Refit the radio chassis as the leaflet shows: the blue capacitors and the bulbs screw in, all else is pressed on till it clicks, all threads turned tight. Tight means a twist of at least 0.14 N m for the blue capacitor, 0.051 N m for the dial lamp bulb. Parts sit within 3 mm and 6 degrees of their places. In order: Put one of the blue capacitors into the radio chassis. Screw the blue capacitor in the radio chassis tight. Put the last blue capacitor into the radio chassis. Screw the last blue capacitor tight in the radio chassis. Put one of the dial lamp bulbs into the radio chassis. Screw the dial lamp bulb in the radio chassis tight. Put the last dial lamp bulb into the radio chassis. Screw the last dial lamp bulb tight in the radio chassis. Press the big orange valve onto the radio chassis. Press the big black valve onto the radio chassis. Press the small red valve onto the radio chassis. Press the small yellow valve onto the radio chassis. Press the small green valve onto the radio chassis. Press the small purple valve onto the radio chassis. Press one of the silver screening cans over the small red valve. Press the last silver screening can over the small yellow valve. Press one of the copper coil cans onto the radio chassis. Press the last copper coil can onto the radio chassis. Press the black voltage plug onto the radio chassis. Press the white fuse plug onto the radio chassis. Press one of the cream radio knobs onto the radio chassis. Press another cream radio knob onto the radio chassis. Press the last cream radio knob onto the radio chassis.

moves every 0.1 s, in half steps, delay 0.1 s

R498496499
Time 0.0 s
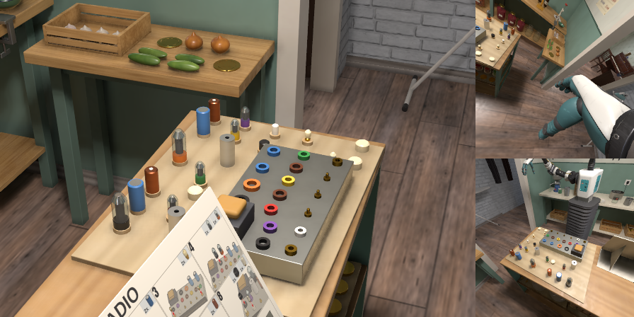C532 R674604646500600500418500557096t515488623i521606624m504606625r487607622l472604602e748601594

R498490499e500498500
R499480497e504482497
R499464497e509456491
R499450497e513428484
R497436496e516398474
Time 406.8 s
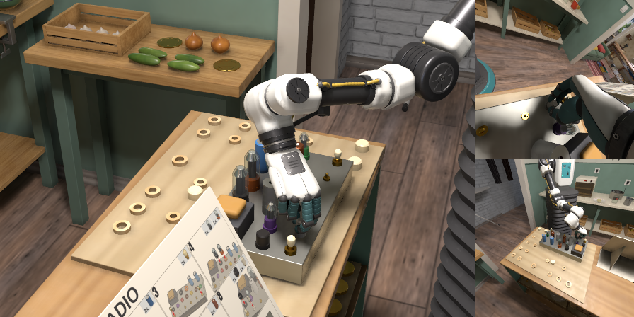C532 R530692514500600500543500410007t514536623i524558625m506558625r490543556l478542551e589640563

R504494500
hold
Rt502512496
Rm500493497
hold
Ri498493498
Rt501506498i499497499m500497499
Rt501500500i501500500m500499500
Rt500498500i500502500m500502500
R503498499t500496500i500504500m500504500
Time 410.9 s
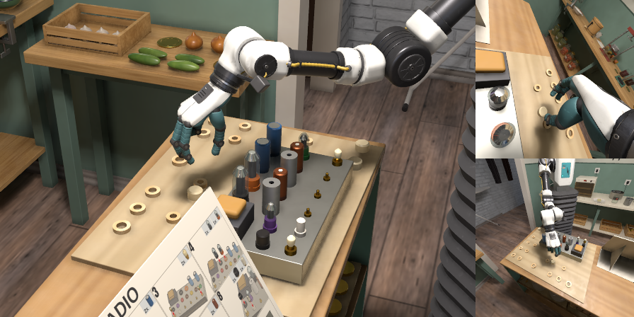C532 R482684558501600499408501461041t515519625i524575626m506575626r490540566l479540559e582642583

R493566510502514501500
R499546502
R503530499
R503512499
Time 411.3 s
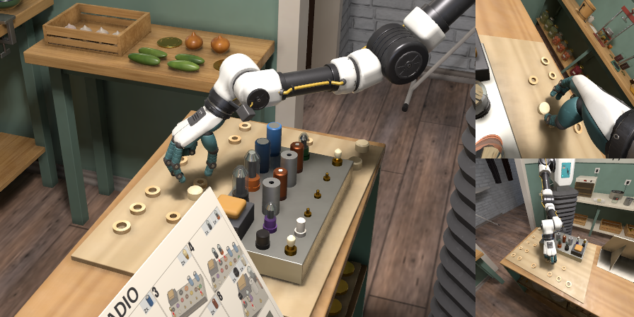C532 R479698561501600500404501473041t515519625i524575626m506575626r490540566l479540559e580640582

hold
R503498499
hold
hold
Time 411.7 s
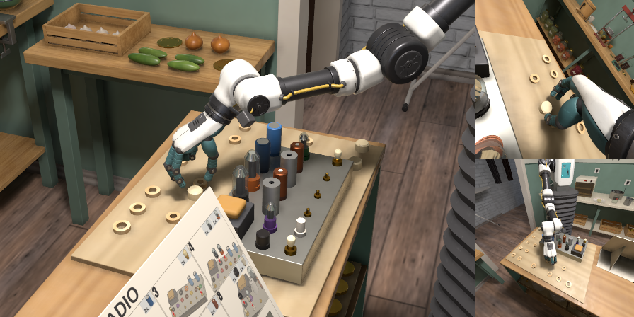C532 R479700561501600500404500473041t515519625i524575626m506575626r490540566l479540559e580640582

R502502496
R502508496
R501516498499502502500
R501520498
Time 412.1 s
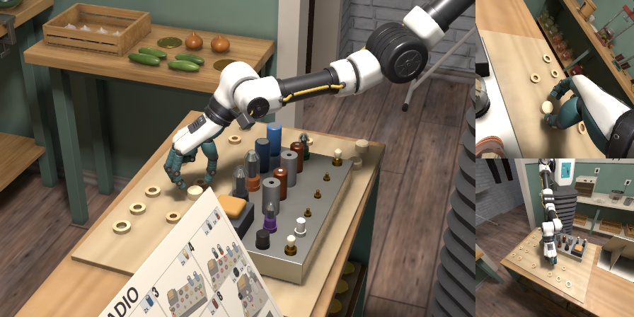C532 R479702561501600500404501473041t515519625i524575626m506575626r490540566l479540559e579639581

R503522499
R503520499t500507500i500494500m500494500
R504514500502500501500
R503508499t500507500i500494500m500494500
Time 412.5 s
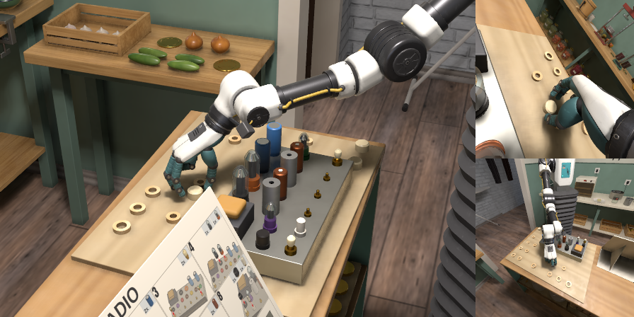C532 R479706561500600500404500474038t515520625i524573626m506574626r490540566l479540559e578638580

R503502499t500506500i500494500m501494500
Rt500505500i500494500m501494500
Rt500502499i500499499m500499499
Rt500508498i499497499m499497498r500500499
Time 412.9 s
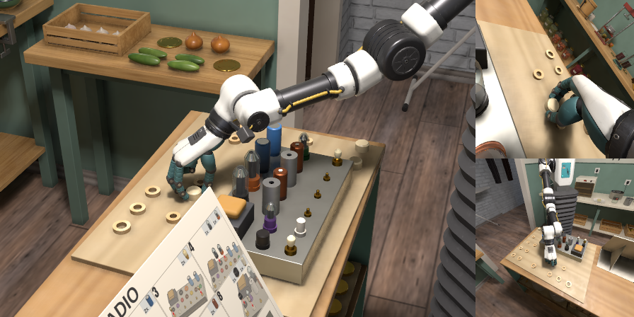C532 R479707561500600500404500474026t515526625i524566626m507567626r490540566l479540559e578637580

Rt501516495i499494498m499494497r500500497l500500498
Rt502519494i498491498m500491497
Rr500500497l501500497
R503490499r500500497
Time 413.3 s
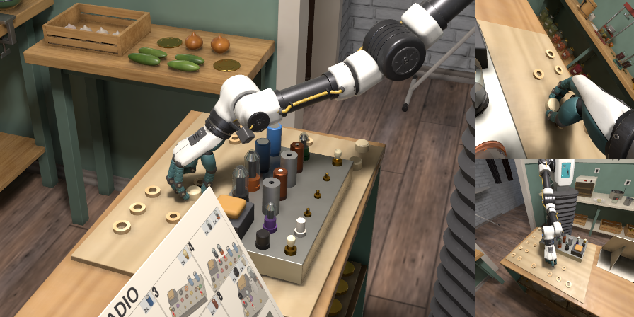C532 R479708561500600500404500474023t516529624i524566625m506567625r490540564l479540557e578637580

R503484499t501516496r500500497l501500498
R504470500r500500497l500500498
R504456500
R508440502500496500500r500500497l500500498
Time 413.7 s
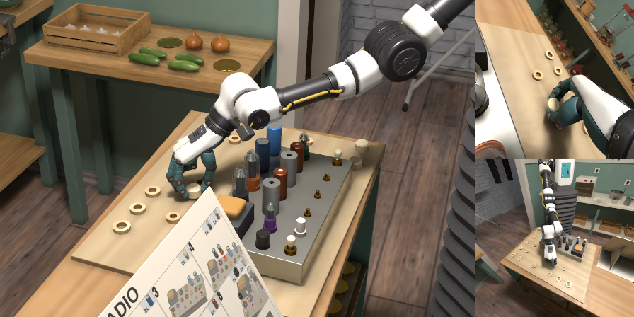C532 R479704561500600500404500474023t516528624i523566625m506567625r490540560l479540555e580639581

R516428504500492500500
R529418510500484500500t501517495l500501498
R546412515500474500500r499501498
R566412520498462499500
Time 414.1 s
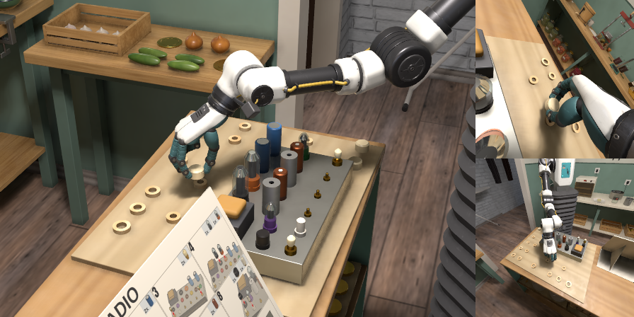C532 R481693562499600500405499469023t516528624i523566625m506567625r491540558l479540553e583643584

R585422523499452497500
R602434521501442498500r500502499l500501499
R612448515501436498500
R618460507499430497500
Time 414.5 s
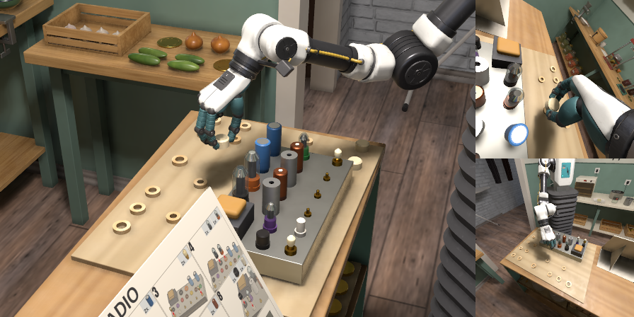C532 R498677567499600500421499438023t515528624i523566625m506567625r490542556l478541551e592652601

R619472501499428497500
R620482490499428497500
R620492481499428497500
R616504472499432497500
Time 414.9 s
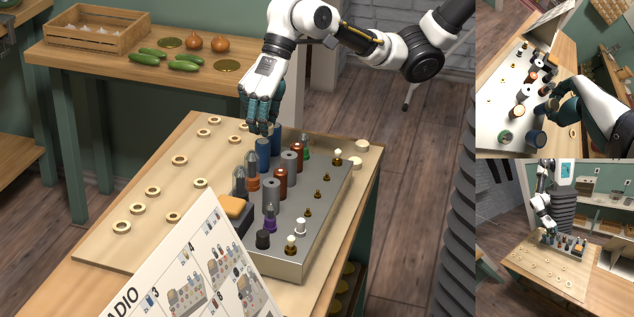C532 R518672567499600500453500412023t515528624i523566625m506567625r490542556l478542551e598653612

R610518465499434497500
R595532464499444497500
R573546468499456497500
R549552476499470497500
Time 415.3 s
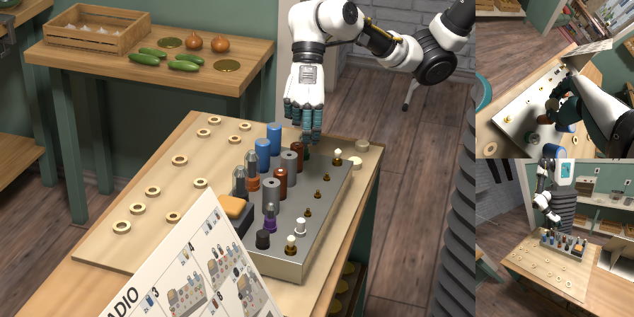C532 R541676561499600500497500400023t515528624i523566625m506567625r490542556l478542551e608658611

R529552483499482497500
R516544490500490500500
R509532496500496500500
R504516497
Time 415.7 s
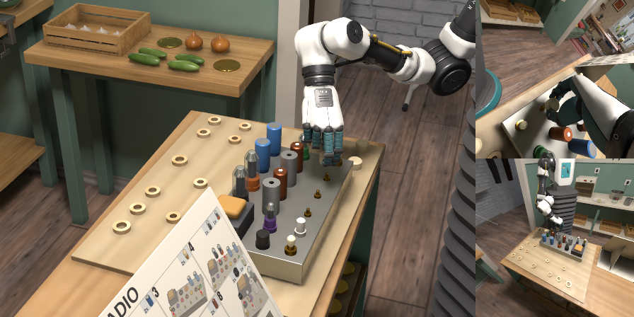C532 R546686558500600500509500400023t515528624i523566625m506567625r490542556l478542551e612660608

R501506498
hold
hold
hold
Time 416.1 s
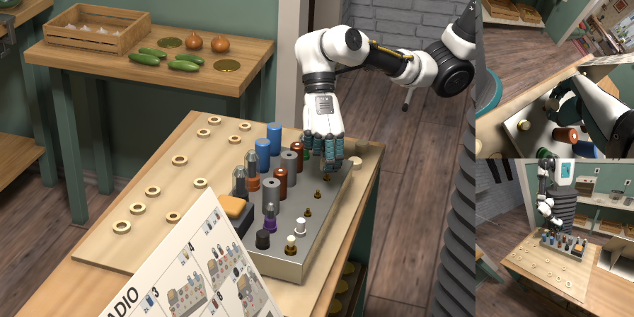C532 R546688558500600500509500400023t515528624i523566625m506567625r490542556l478542551e613661608

hold
hold
R501496498
R499496497
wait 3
R504506500499500502500t501524492i499488496m499488495
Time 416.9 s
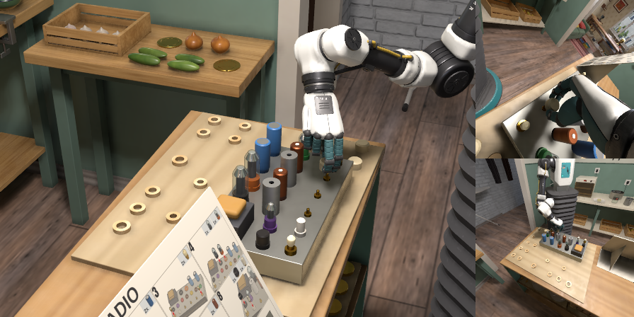C532 R546688558500600500509500400023t515528624i523566625m506567625r490542556l478542551e612660607

R505514503t501527490i499486495m499486494
R504518505t502528490
R502514501i498487496m500486495
R501514498
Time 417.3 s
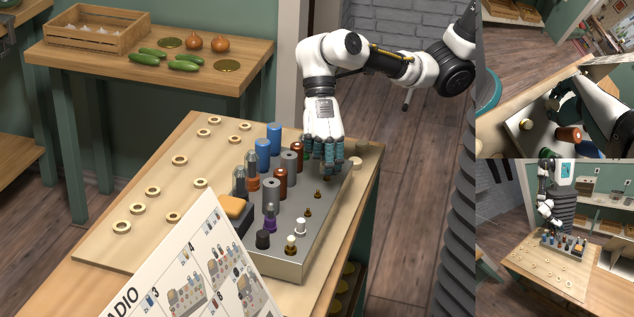C532 R546691559499600499509499400022t514528624i525564625m506566625r490542556l478542551e614661608

R501514498t503525491i498489497m500487495
R501512498t502520494i498492498m500490497
R501510498i498491498
R501512498
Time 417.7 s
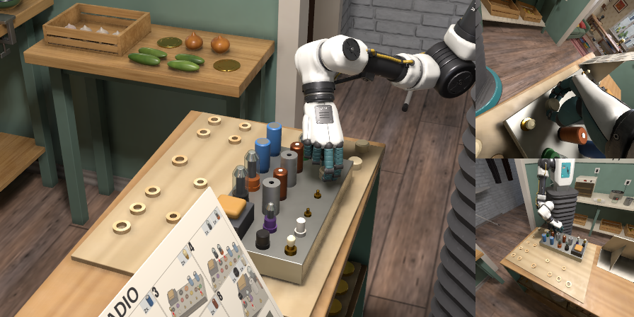C532 R546694559499600499509499400022t515529624i524565625m506567625r490542556l478542551e614661608

R503516499t502521493i499490497m499489496
R503520499t503524492i498489496m499487495
R501524498t503526491i498488496m499486495
Rt503528489
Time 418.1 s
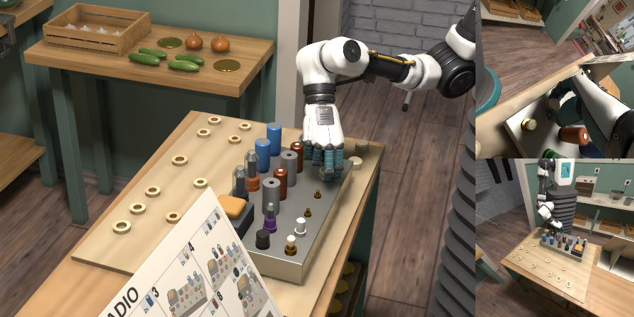C532 R547695559498600499509499400021t515528624i524564625m506566624r490542556l478542551e615661608

R500520500i498488497m500487496
hold
R500518500
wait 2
R500512500
R500506500
R500502500
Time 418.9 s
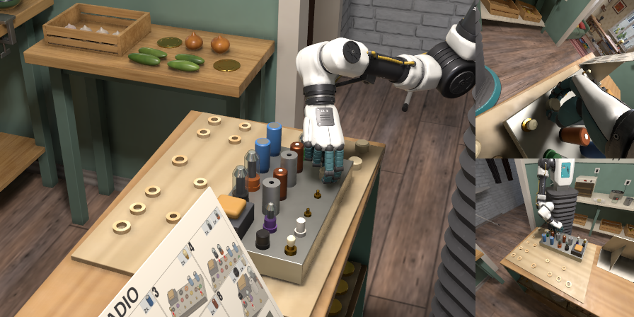C532 R547695559499600499510499400021t515528624i524564625m506566624r490542556l478542551e615661608

R500498500
R501496498
R501494498
hold
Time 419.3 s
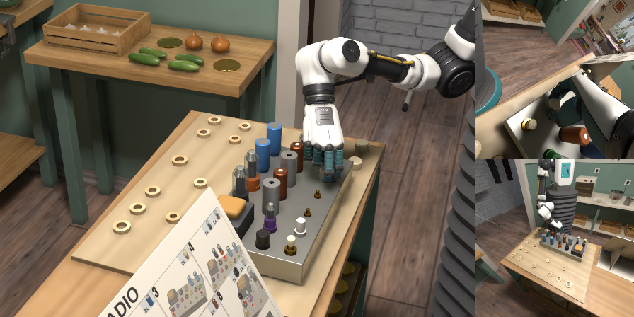C532 R547695559499600499510499400021t515528624i524564625m506566625r490542556l478542551e615661608

Rt502521494i498491497m500490497r500501499
Rt502523493i498490497m500489496
Rt503526491i498489496m500487495
Rt503528490i498487496m500486495
hold
R501498498
Rt501515496i499494498m500493498
Rt499500500i499500500m499500500
Rt500498500i500502500m500502500
Rt500496500i500504500m500504500
Rt500493500i500508500m501508500r500499502l500499501
